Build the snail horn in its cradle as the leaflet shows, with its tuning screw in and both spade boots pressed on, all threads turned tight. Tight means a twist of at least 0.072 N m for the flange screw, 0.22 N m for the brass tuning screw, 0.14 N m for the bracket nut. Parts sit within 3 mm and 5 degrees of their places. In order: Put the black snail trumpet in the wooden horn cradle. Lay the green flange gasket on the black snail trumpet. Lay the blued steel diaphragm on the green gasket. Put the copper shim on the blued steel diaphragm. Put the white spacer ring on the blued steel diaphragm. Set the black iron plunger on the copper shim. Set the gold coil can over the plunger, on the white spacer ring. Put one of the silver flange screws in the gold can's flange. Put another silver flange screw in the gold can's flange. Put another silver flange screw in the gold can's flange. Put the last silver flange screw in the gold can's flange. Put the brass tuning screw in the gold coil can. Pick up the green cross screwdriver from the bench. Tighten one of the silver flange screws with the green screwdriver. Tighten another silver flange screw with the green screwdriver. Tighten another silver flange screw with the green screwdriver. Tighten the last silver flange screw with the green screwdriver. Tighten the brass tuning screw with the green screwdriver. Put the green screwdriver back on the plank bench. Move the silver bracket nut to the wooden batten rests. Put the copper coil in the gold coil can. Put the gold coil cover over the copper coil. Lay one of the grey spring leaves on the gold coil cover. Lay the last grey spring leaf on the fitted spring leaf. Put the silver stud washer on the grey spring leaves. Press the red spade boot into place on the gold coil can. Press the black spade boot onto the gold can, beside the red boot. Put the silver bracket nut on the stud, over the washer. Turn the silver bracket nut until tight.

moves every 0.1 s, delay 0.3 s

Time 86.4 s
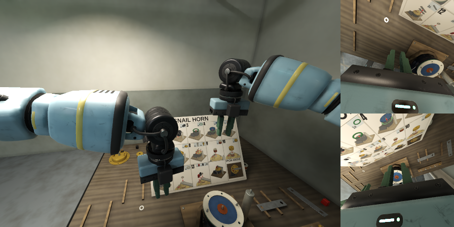C520 R547558348500600501600500500022e589523286 L493585312500600500593500536015e422517285

R500500500 B500500436
B500500443
B500500453
B500499466
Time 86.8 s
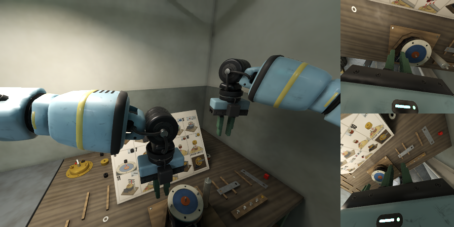C520 R547558348500600501600500500022e589523286 L493585312500600500593500536015e422517285

B500499479
hold
hold
hold
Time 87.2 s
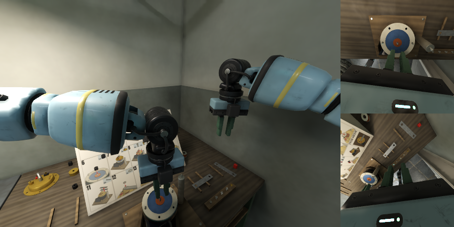C520 R547558348500600501600500500022e590523285 L493585312500600500593500536015e422517286

hold
hold
L500485499499496500516
L498468499498492499500
